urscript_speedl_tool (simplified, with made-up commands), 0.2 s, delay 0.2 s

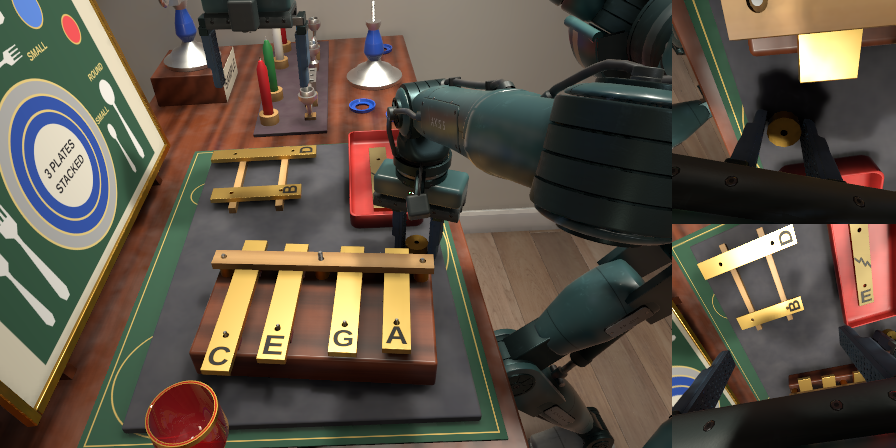R -121 283 669, -1 100 0, 100 1 -10, 110. L 83 478 522, -1 100 0, -92 -1 40, 36. Base. Camera 504, -4 64 77, 100 6 0

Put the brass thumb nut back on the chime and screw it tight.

right: speedl(in_tool([0.000, 0.000, 0.000, 0.00, 0.00, 0.00]), a=5)
right: rq_move(1)
left: speedl(in_tool([0.000, 0.001, -0.024, 0.00, 0.00, 0.00]), a=5)
left: rq_move(254)
set_base([0.000, 0.000, 0.00])
